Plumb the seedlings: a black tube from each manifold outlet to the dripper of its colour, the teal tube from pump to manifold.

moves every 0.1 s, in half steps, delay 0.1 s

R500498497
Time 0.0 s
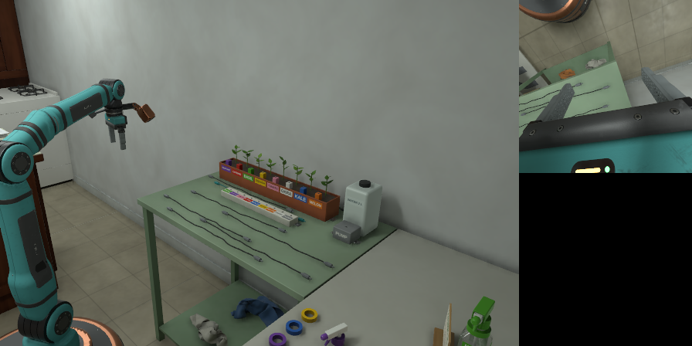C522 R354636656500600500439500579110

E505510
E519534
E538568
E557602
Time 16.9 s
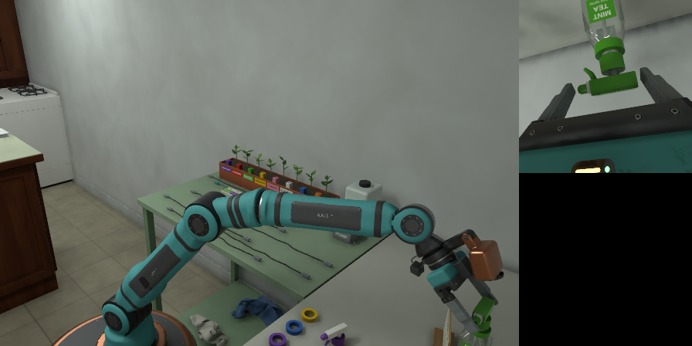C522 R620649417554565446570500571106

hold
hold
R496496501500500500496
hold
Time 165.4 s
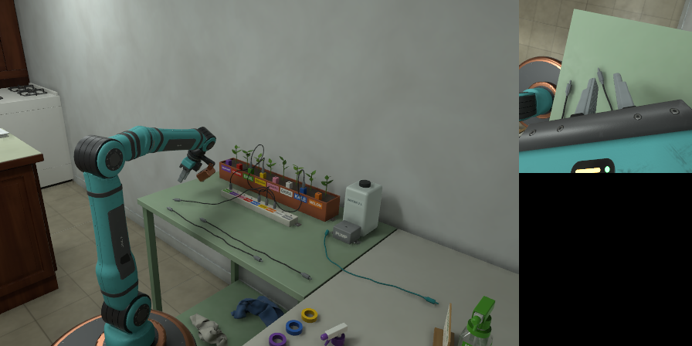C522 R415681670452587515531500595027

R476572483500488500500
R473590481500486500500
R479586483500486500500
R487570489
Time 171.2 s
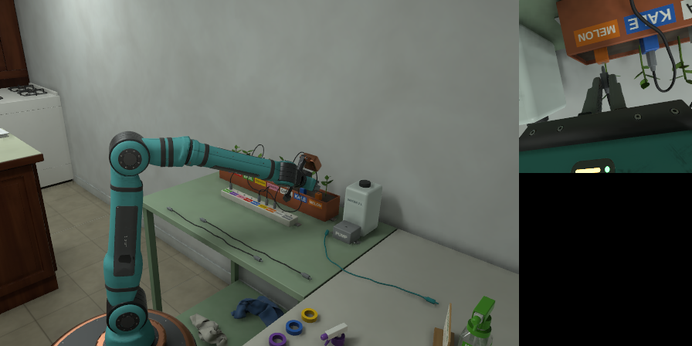C522 R562671632560550562428500570012

R512502519
R505500511
R501500504
R497506500
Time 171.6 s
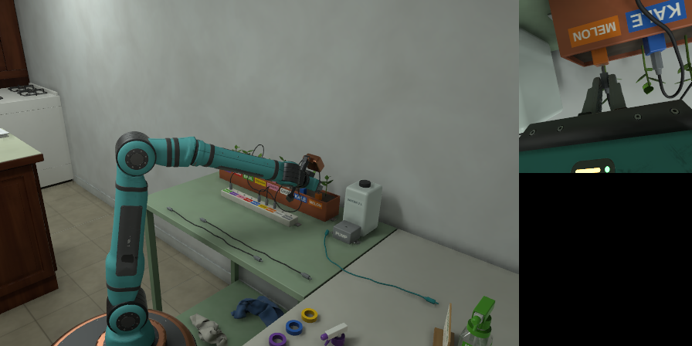C522 R565672635560550562428500569012

R497510500
R497514500
R499520501
R500528503497500503500
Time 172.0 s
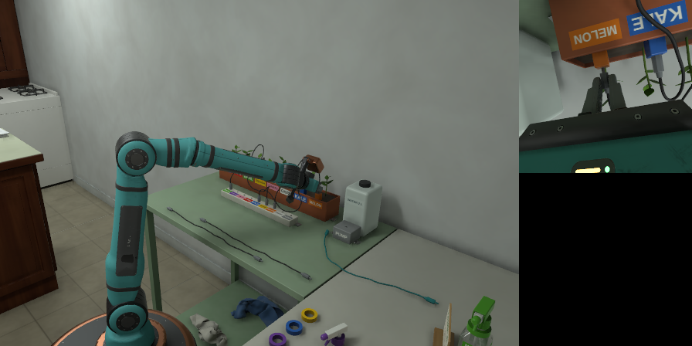C522 R565673634561549563428500570012

R500532503
R501536504494500506500
R501536504
hold
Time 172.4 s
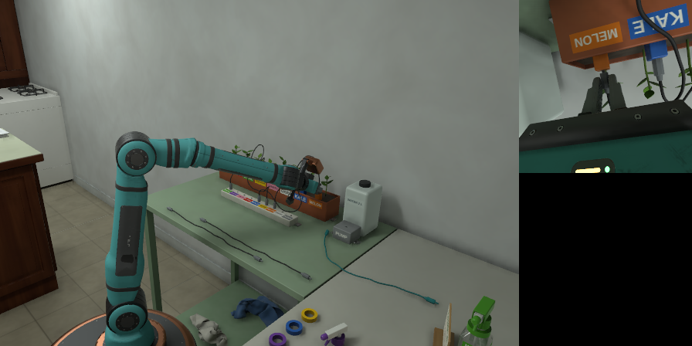C522 R565674635562548563428501570012

hold
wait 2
R499510501499500504500
R499498501500500503500
R497496500
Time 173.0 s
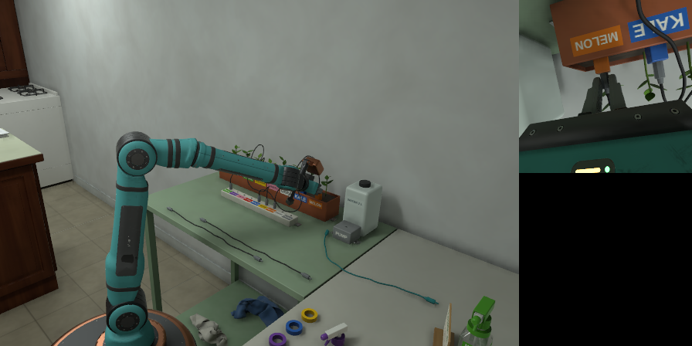C522 R565675635561549562429500570012

R497494500
hold
hold
R497496500501498499512
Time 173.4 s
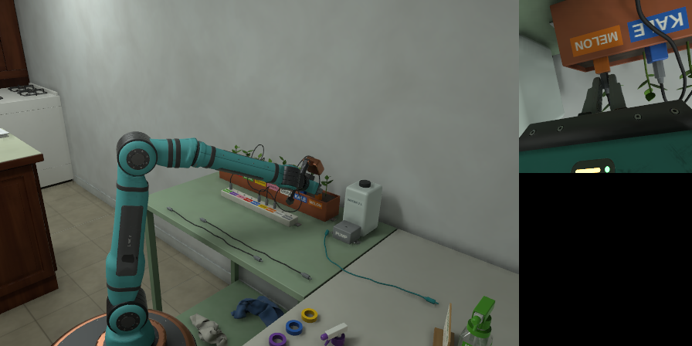C522 R565675635561550562428500570012

R496496499
R487490490
R478480480499502501500
R460464461496506504500
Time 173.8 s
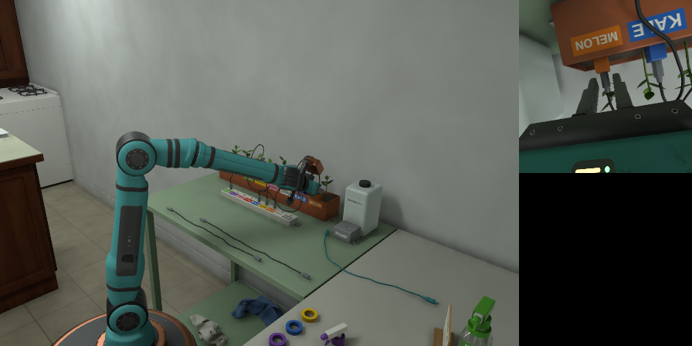C522 R564675634560549563428500569024

R444456445491512508500
R433454434486520514500
R428456430483526520500
R426460430480530525500
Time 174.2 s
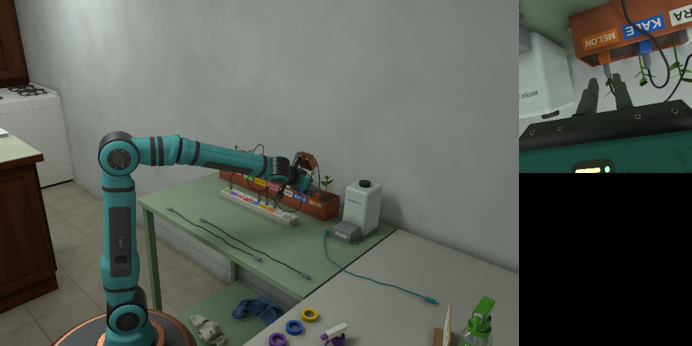C522 R554667624562556555434500575024

R420462427478534529500
R410468434477540533500
R396482446478544539500
R387498463480546542500
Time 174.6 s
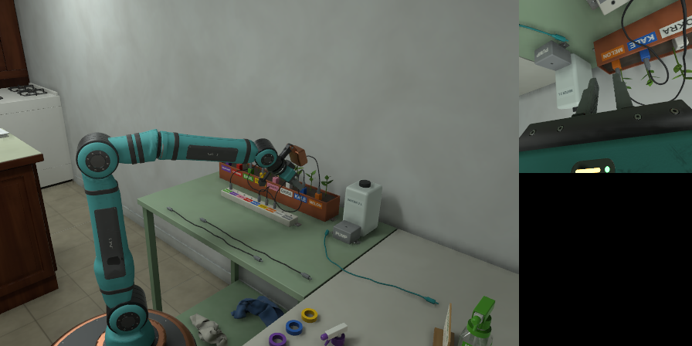C522 R539661612560573533452499588024

R383512479482546545500
R383520491485546546500
R384526500489546547500
R387530505492546549500
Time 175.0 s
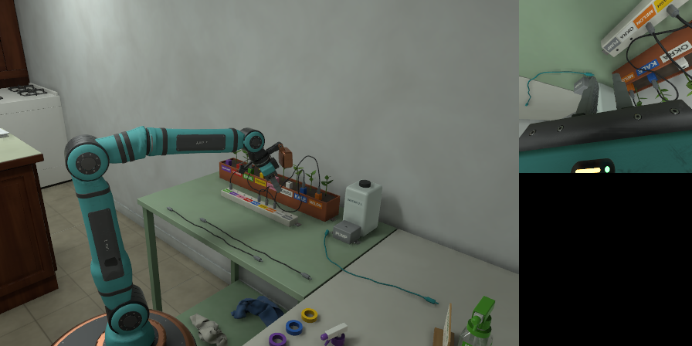C522 R519663607544589510480499598024

R387532509496546550500
R388534512499546550500
R388536516503544550500
R387538518507544550503
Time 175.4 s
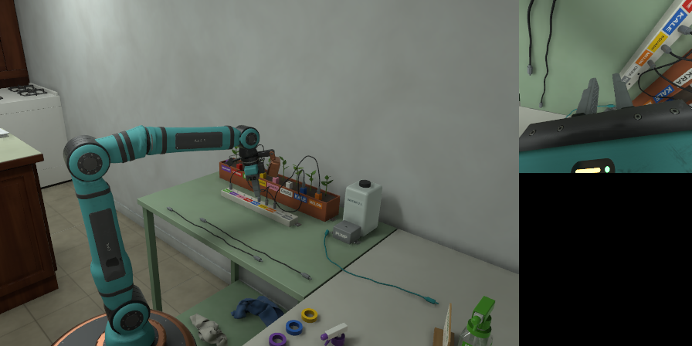C522 R499669609517598499509500600024

R388540520512544549500
R386540521516544548500
R384542524517544547500
R380544526520544544500
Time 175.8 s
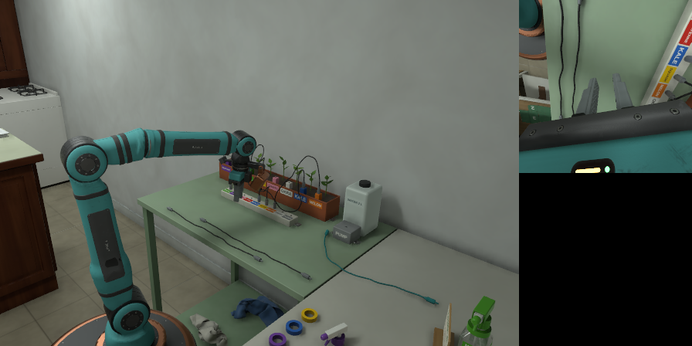C522 R479677612489599505537499593026

R378546529522542541500
R380544529523538535500
R390540528522534531500
R407536524519526523500
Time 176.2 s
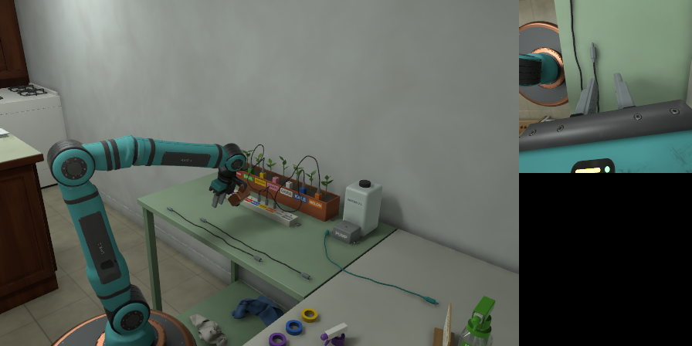C522 R458685617470593522559500580027

R428528518515518516500
R451518513511512509500
R474508507505506506500
hold
